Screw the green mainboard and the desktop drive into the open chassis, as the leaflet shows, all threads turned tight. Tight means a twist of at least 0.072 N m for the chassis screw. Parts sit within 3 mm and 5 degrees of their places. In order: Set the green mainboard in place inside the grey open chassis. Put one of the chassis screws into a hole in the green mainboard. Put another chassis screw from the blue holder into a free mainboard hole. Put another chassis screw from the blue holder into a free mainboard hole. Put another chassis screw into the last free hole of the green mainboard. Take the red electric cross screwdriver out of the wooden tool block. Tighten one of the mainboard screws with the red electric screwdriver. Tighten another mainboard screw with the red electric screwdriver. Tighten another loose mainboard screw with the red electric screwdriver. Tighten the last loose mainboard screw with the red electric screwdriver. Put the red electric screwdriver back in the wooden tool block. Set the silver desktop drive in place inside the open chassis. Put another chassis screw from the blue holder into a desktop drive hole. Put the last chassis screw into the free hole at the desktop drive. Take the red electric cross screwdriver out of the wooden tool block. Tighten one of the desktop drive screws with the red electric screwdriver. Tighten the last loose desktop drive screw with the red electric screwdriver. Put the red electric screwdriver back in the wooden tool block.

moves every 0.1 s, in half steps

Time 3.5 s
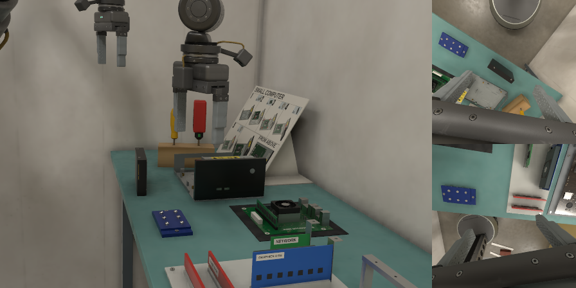C513 R490543444500600500559500419110e454450397 L429518540500600500441500581110e363428552

hold
B501500497
B504500489
L500500500 B509500476
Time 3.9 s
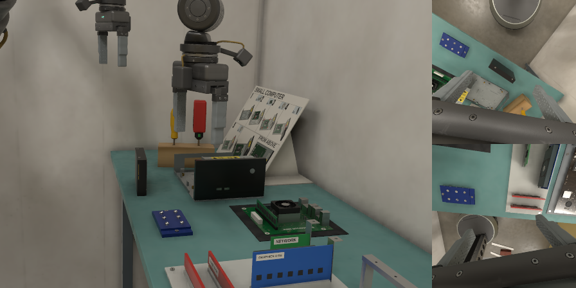C513 R489543442500600500558500418110e454450396 L431518539500600500442500582110e364428552

R502500498 B514500464
L504502498 B518499452
R502502498 B521499443
R500502498 L502500496 B524499435
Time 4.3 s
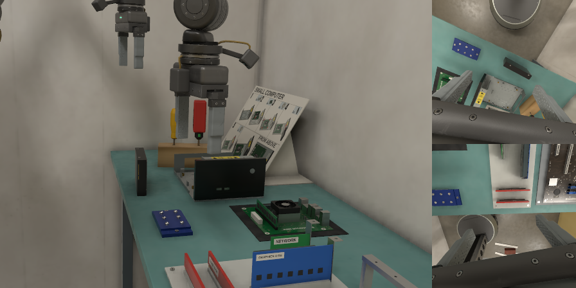C513 R490543424500600500546500411110e449450385 L446518528500600500454500589110e379428551

B527498429
R500500498 B529498423
B530498419
B530498419
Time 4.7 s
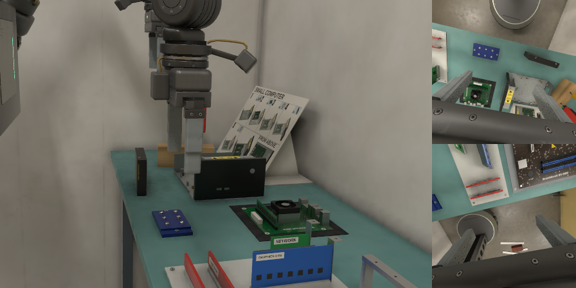C513 R485543397500600500525500403110e437450368 L465518508500600500475500597110e404428546

B531497417
B531497419
B528498425
B526498432
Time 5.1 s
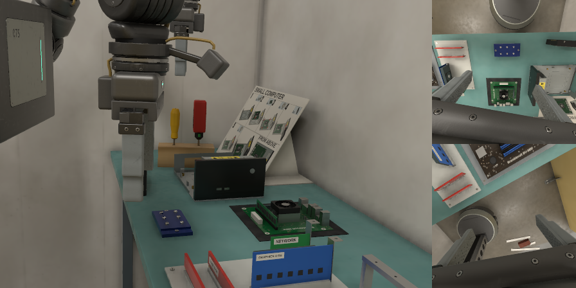C513 R474543371500600500502500400110e420450354 L480518484500600500498500600110e430428534

B523498439
B521499446
B516499457
R500498502 B512499467
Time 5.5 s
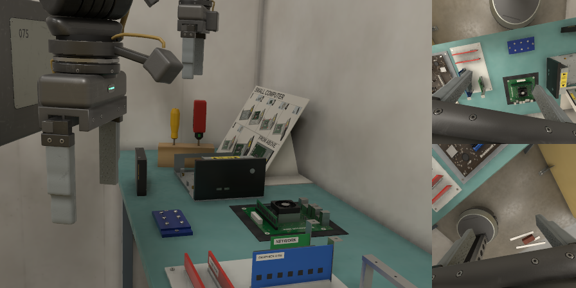C513 R464543356500600500488500401110e407450346 L486518467500600500512500599110e445428523

R500498504 L500500504 B507499479
hold
R501498506 L499498506
hold
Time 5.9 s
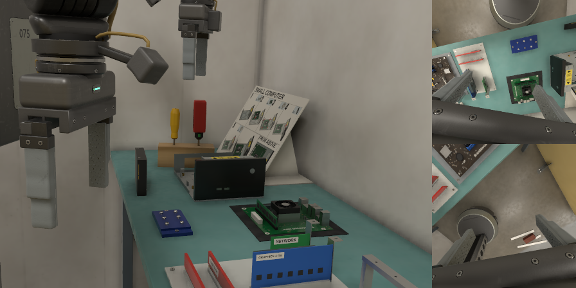C513 R462543354500600500485500401110e404450345 L487518464500600500515500599110e448428520

hold
hold
hold
L509510505500486500500 B500500500
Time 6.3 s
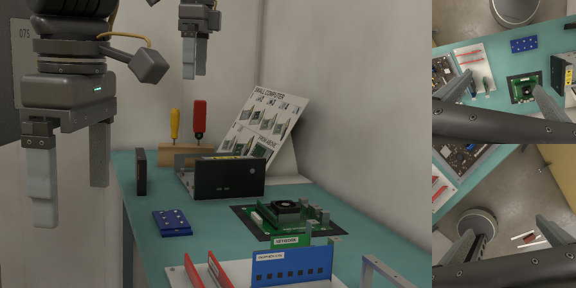C513 R462543354500600500485500401110e404450345 L487518464500600500514500599110e448428520

L517520514500470500500
L528534523500448500500
L537542527500434500500
L541548528500428500500e561538524
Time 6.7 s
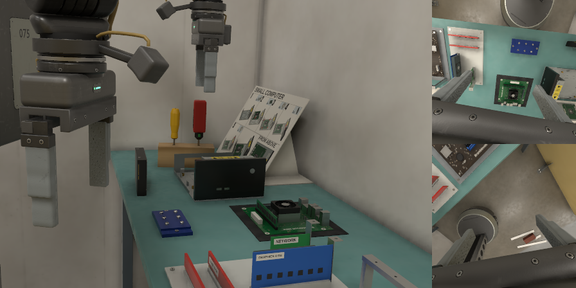C513 R462543354500600500485500401110e404450345 L493525469500600500477500597110e454431522

L541548528500426500493e563542526
L541546530500426500500
L541546530500426500489
L541546530500426498500
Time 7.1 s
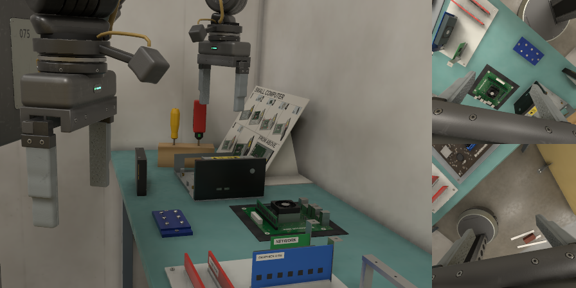C513 R462543354500600500485500401110e404450345 L501534475499600500432500573099e466440527

L539548528500426498495
L541548530500426500500
L541548530500426500495
L541548530500426500500
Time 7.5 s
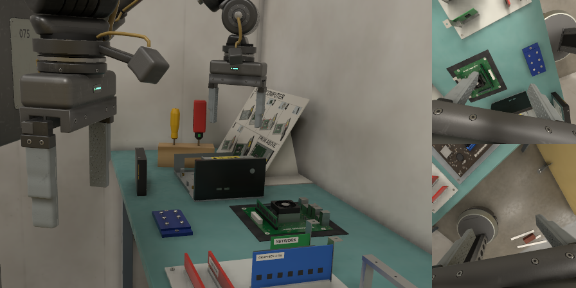C513 R462543354500600500485500401110e404450345 L509544480500600500404500529089e475448531

L539548528500426500496
L541546528500426500500e540556520
L541546528502426498495e540558520
L541548528502426498500e536558519
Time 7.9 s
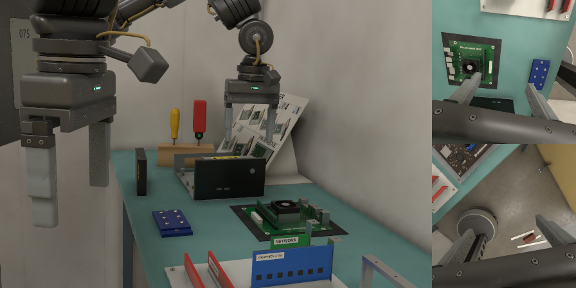C513 R462543354500600500485500401110e404450345 L517554486500600500402500478080e483459535

L541548528500428500500e528550515
L539548530500426500500
L539546530500428500500
L541548528500426498500
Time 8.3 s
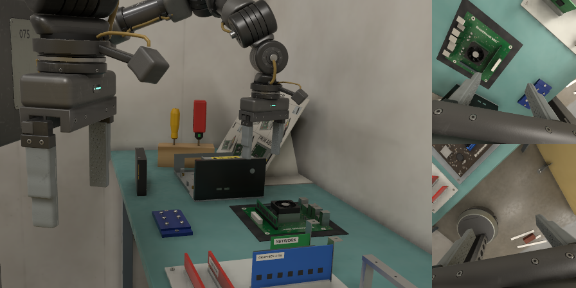C513 R462543354500600500485500401110e404450345 L525564492499600500426499433080e488470538

L541548528500426498497
L541548528500426500500
L539546530500428500500
L541546528500428500497
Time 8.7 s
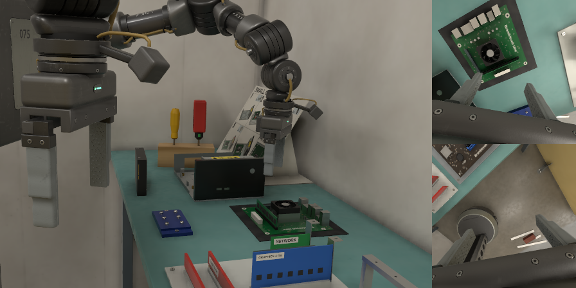C513 R462543354500600500485500401110e404450345 L534573498500600500469500405077e492480540

L541548528500426498500
L539546528500428500500
L537542527502434500500
L528532519500448500500
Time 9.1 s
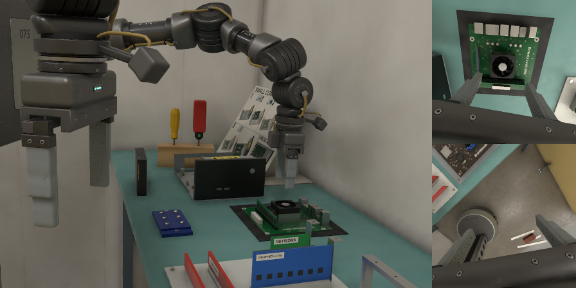C513 R462543354500600500485500401110e404450345 L541582503499600500516500401077e494491539

L517522512500466498500
L509510507500484498500
L502502502
hold
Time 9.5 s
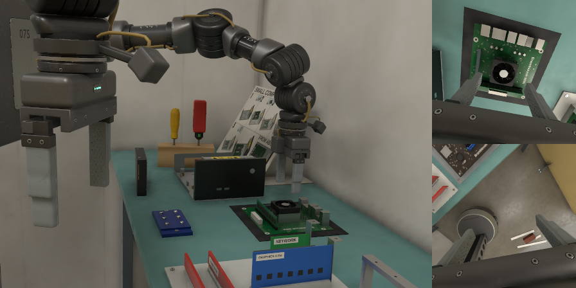C513 R462543354500600500485500401110e404450345 L543584504500600500527500404077e495495539

hold
hold
L498520500
L498540500
L498566502
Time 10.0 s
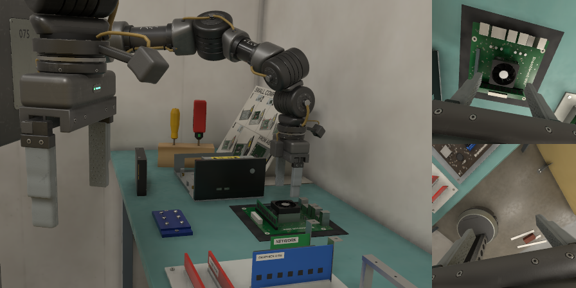C513 R462543354500600500485500401110e404450345 L543588504500600500527500404077e495497539

L500574500
L498566500
L500542500
L500516502
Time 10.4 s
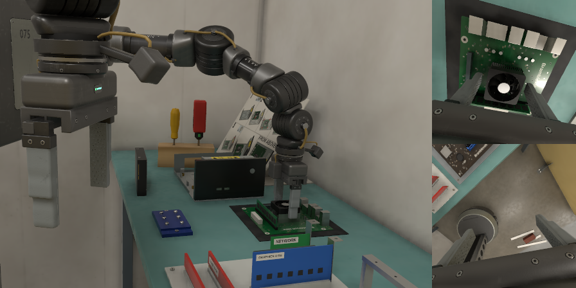C513 R462543354500600500485500401110e404450345 L543600504500600500527500404077e495506537

hold
L498500500
L500500500500500500495
hold
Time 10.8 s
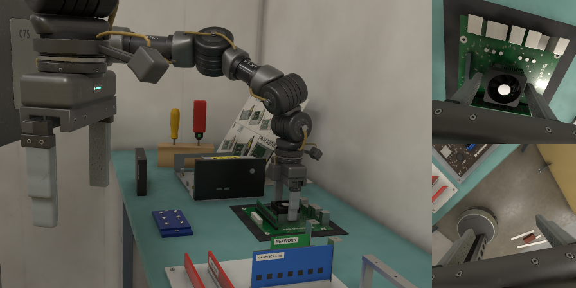C513 R462543354500600500485500401110e404450345 L542601504500600500527500404077e495506537

L500500500500500500495
L500500500500500500495
L500500500500500500495
L500500500500500500495
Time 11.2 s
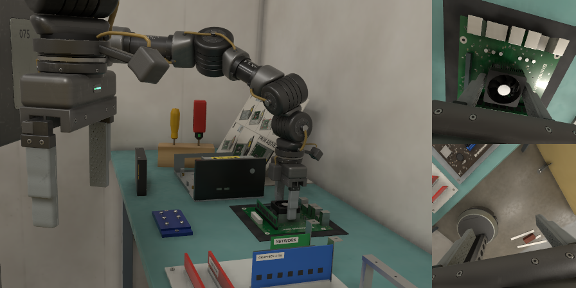C513 R462543354500600500485500401110e404450345 L543601504500600500527500404064e495507537

L498500500500500500495
L498500500500500500495
L500498500500500500495
L500498500500500500495
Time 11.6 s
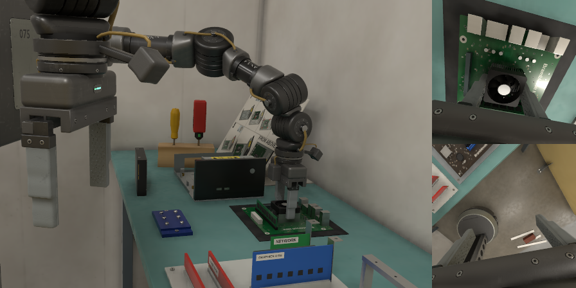C513 R462543354500600500485500401110e404450345 L542601504500600500527500404056e495507537

hold
hold
L500498500500500500495
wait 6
L500488500
L498474502500498500500
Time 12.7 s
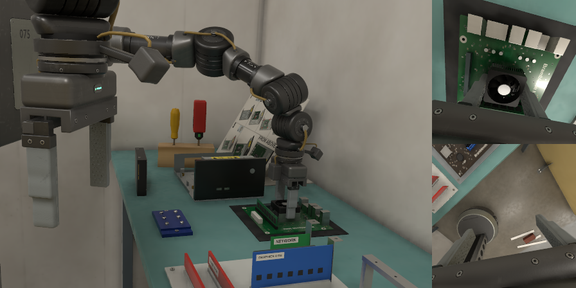C513 R462543354500600500485500401110e404450345 L543600504500600500527500404056e495506537

L495448509500494500500
L488424519500488500500
L483402530500482500500e497426557
L478396538500476500500e492420565
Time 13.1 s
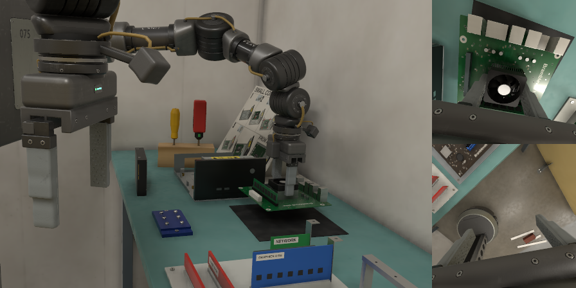C513 R462543354500600500485500401110e404450345 L540585509500600500536500407056e495497544

L474396543500474500500
L470404545500470500500e484432566
L465428556500464500500e479438574
L458456566500456500500e478458584
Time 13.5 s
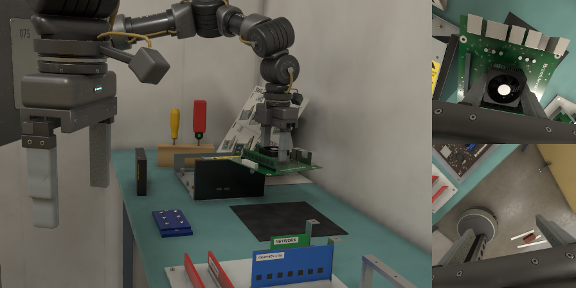C513 R462543354500600500485500401110e404450345 L534569518500600500556500417056e492483558

L451482579500450500500e475470591
L448492583500446500500e471482595
L446498586500446502500e469494595
L446498586500444502500e467504596
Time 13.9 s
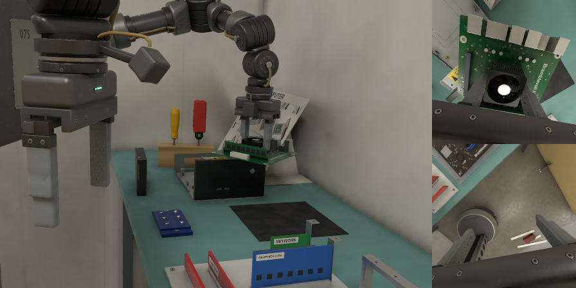C513 R462543354500600500485500401110e404450345 L524568535500600500582500443056e487479577

L446498584500444500500e462502590
L446496584500446500500e456488583
L446496584500446500500e451488579
L446496586500444502500e447496579
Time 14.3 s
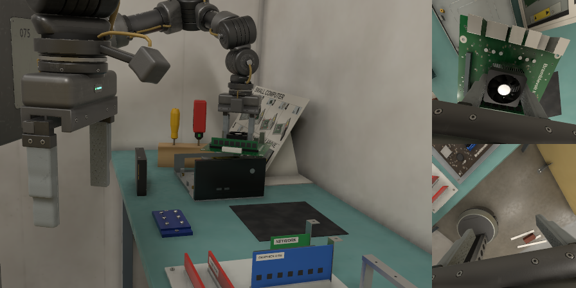C513 R462543354500600500485500401110e404450345 L513567552500600499598499479056e478478595

L446498584502444502500
L448498583502446500500
L449502581500448500500
L453508573500454500500
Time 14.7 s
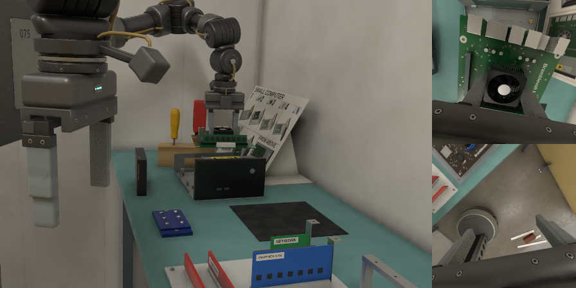C513 R462543354500600500485500401110e404450345 L504568566501600500599499512056e467481611

L465526554500466502500
L481546530502480502500
L493562511
L498568502500498500500
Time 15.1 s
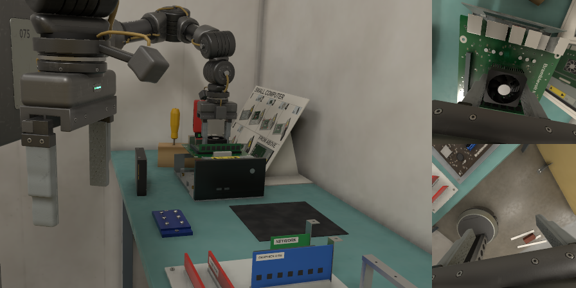C513 R462543354500600500485500401110e404450345 L499578574500600500596500529056e462487617

L500570500
L498564500
L498546500
L498528498
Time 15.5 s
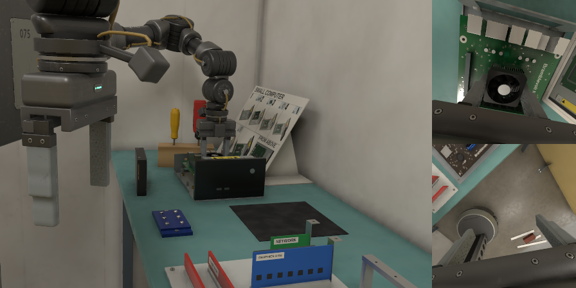C513 R462543354500600500485500401110e404450345 L499590574500600499596500529056e464494617

L500510498
hold
L500496500
hold
hold
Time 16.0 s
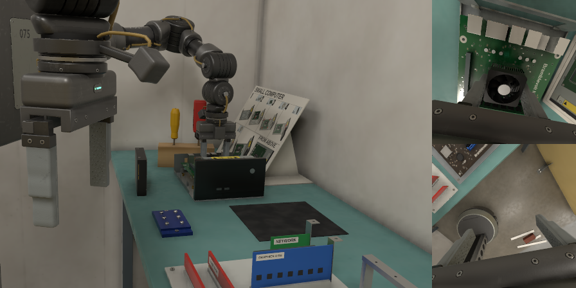C513 R462543354500600500485500401110e404450345 L499591574500600500596500529056e465495617

L497504506
L495510513502500500500
L492518519
L494522521
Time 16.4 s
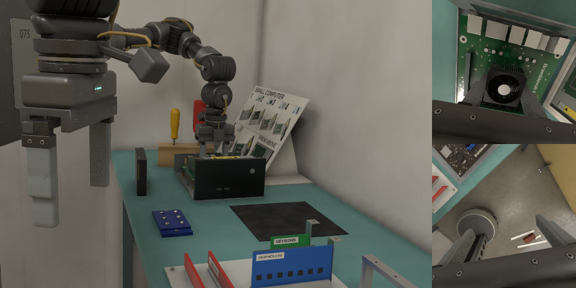C513 R462543354500600500485500401110e404450345 L498594577500600500596500529056e464496618

L494522517
L497518508
L498510502e498518502
L500508500
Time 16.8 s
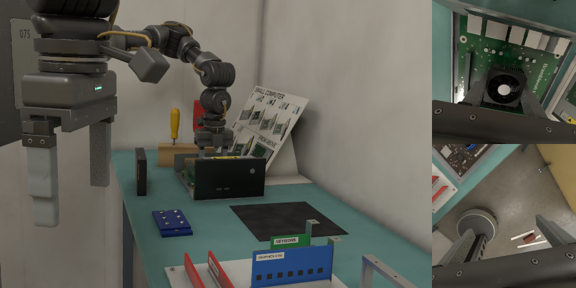C513 R462543354500600500485500401110e404450345 L498598578500600500596500529056e463499619

L500504502
L502504504
L503500506
hold
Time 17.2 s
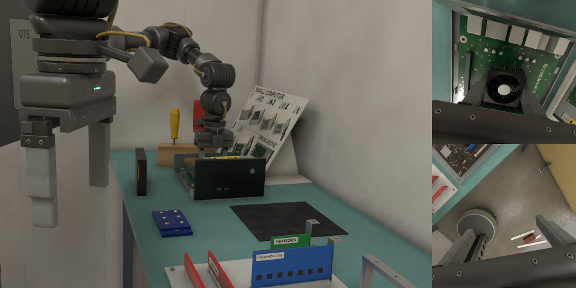C513 R462543354500600500485500401110e404450345 L498598578500600500596500529056e463501619

L503498506
hold
hold
L503502506502500500520
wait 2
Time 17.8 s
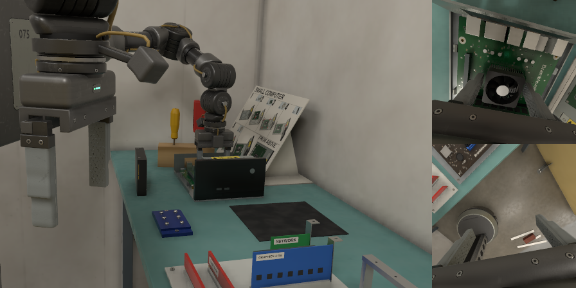C513 R462543354500600500485500401110e404450345 L498599579500600500596500529076e463501619

hold
L500498500
hold
hold
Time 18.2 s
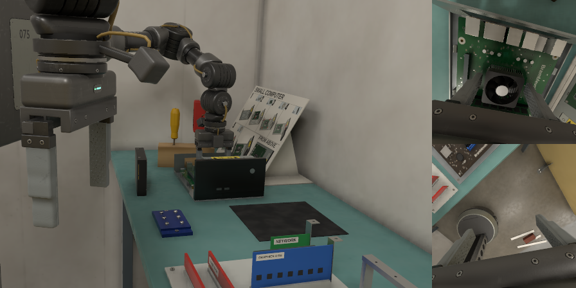C513 R462543354500600500485500401110e404450345 L498598579500600500596500529076e463501619

hold
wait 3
L500502500
L500502500
hold
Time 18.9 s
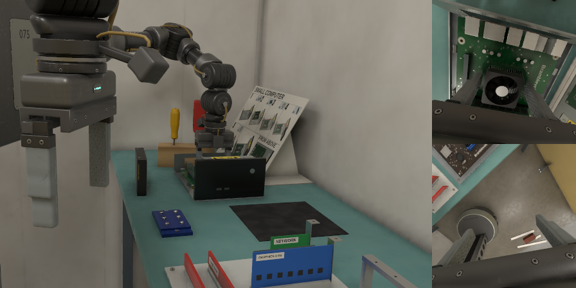C513 R462543354500600500485500401110e404450345 L498599579500600500596500529076e463501619

hold
L500484500
L498466498
L497446494
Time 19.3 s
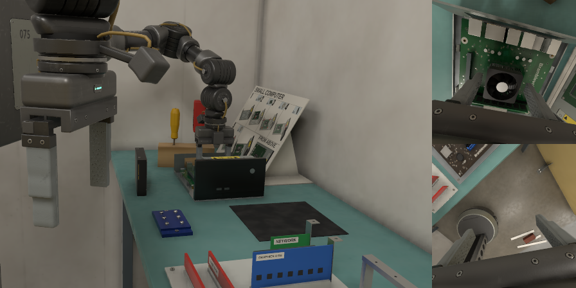C513 R462543354500600500485500401110e404450345 L498595579500600500596500529076e462500620

L494436482
L490432457
L481436431500500500489e524458474
L477438412500502500500e536442456
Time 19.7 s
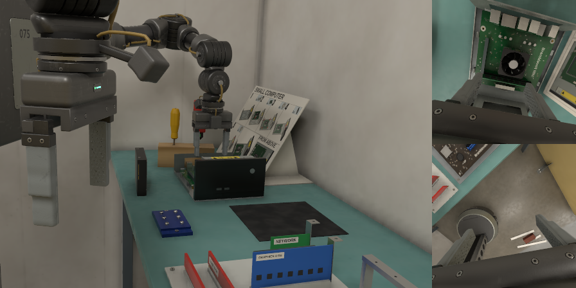C513 R462543354500600500485500401110e404450345 L495581569500600500596500529074e463493618

L475442406500502500474e541440446
L473450402e544448438
L472458398498500502480
L472474394
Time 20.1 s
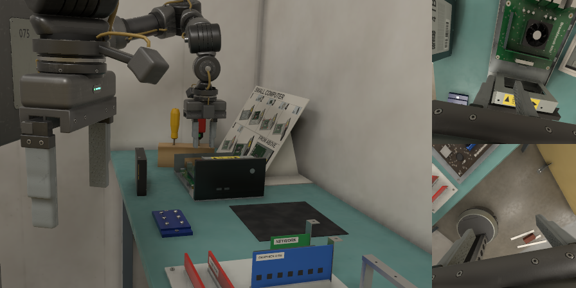C513 R462543354500600500485500401110e404450345 L490572550500600500596500528033e472482606

L471488390500502500484
L469498388500502500500e558484394
L471504388e552484395
L472520392
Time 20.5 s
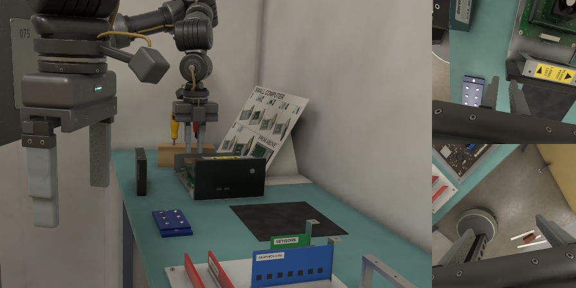C513 R462543354500600500485500401110e404450345 L485571530500600501596499528020e483478586

L472540400
L475558410
L478568416498502500497
L478570420
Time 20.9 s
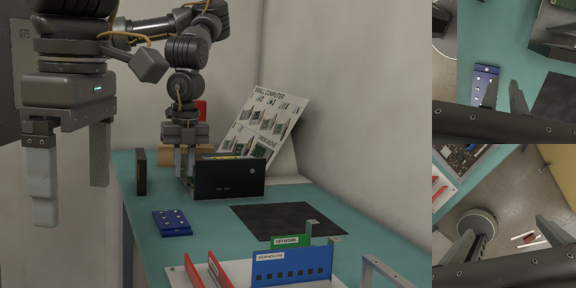C513 R462543354500600500485500401110e404450345 L479583509500600500596500527017e492486564

L479566426
L485548445e512536433
L491530467
L497512488
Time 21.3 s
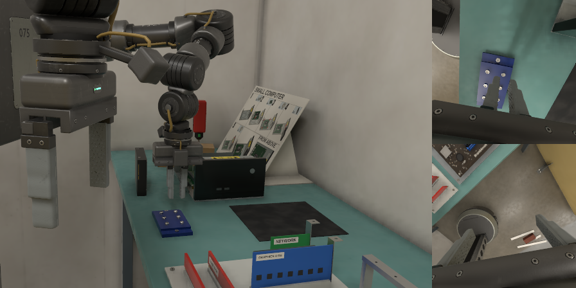C513 R462543354500600500485500401110e404450345 L476592499500600500596500527017e495494550

hold
hold
L500498500
hold
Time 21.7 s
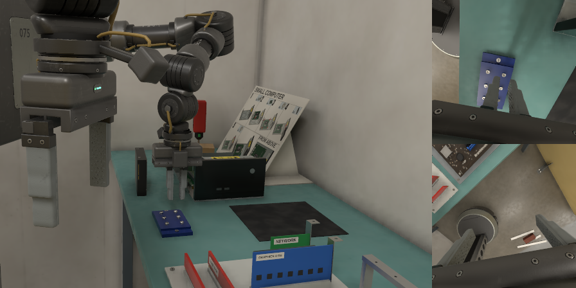C513 R462543354500600500485500401110e404450345 L476592499500600500596500527017e495495549

hold
L500510502
L500522502
L498534502
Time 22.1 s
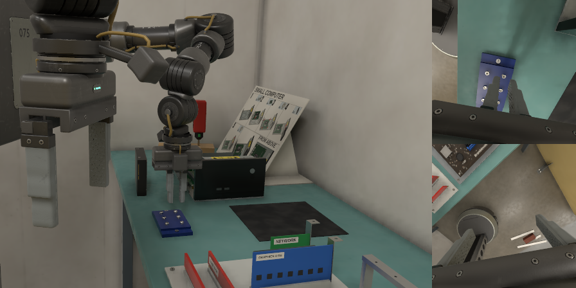C513 R462543354500600500485500401110e404450345 L476595499500600500596500527017e495496549

L498538500
L498532500
L500520500
hold
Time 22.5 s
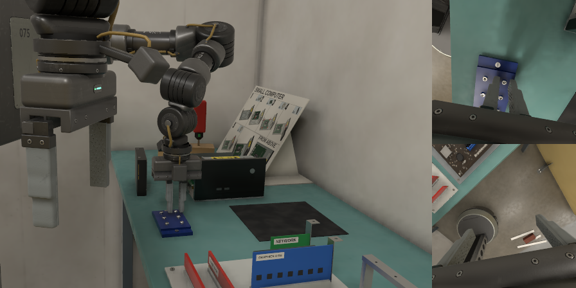C513 R462543354500600500485500401110e404450345 L476601499500600500596500527017e496502549

L498502500
hold
L500502500500500500483
hold
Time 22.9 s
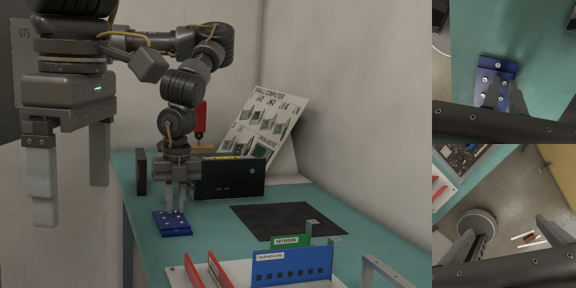C513 R462543354500600500485500401110e404450345 L476601499500600500596500527013e496502548

hold
hold
hold
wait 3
L498492502
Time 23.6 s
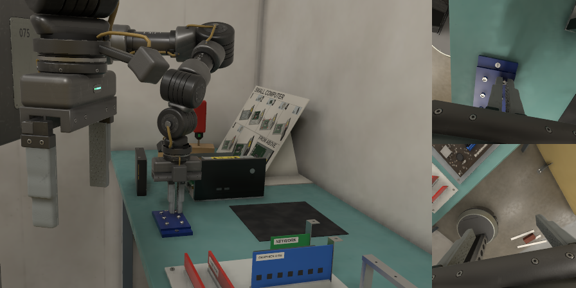C513 R462543354500600500485500401110e404450345 L476601499500600500596500527007e496502548

L498482502
L501464506
L501446514
L506432538
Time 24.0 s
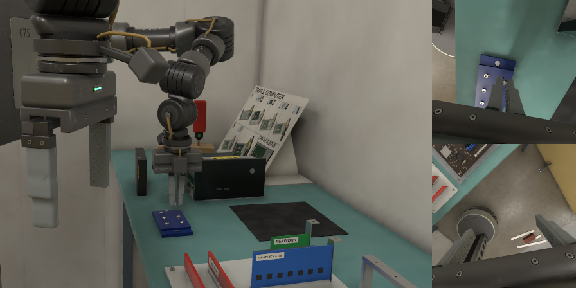C513 R462543354500600500485500401110e404450345 L476595500500600500596500527007e496497551

L510426559
L511426575e476432587
L512426583e467430596
L512430585
